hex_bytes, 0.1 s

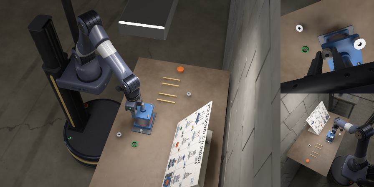R -91 1194 825, 0 100 0, 28 -1 96, 25. Base. Camera 1345, -4 78 62, 100 5 0

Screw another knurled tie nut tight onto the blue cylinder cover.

7FE7FC821800800800E38800800800
